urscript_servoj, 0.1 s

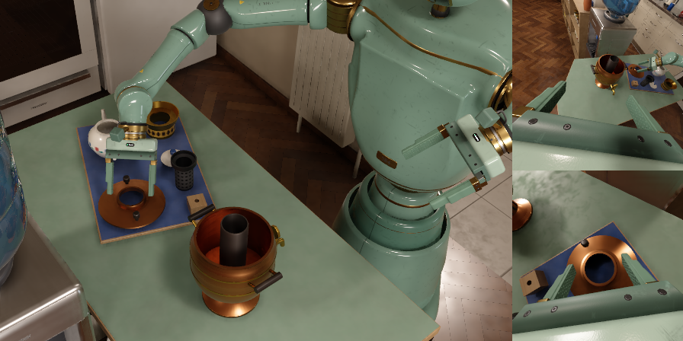R joints 90 52 -102 62 -66 46 -65, 662 -356 62, 44 43 -79, 70 -72 0, 84. L joints 68 67 -17 142 112 -96 -115, 442 217 389, 69 -45 -57, -53 -85 2, 110. Torso joints 254. Base. Camera 1227 534 1147, -53 -48 -70, -71 71 6
servoj([1.5663, 0.9010, -1.7761, 1.0901, -1.1565, 0.8038, -1.1402]) # right
rq_move(61) # right
servoj([1.1804, 1.1671, -0.2963, 2.4773, 1.9506, -1.6680, -2.0153]) # left
rq_move(0) # left
set_torso([0.254])
set_base([0.000, 0.000, 0.0000])

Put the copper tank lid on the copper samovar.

servoj([1.5338, 0.8859, -1.7617, 1.0631, -1.1412, 0.7905, -1.1634]) # right
set_base([0.000, 0.000, 0.0002])
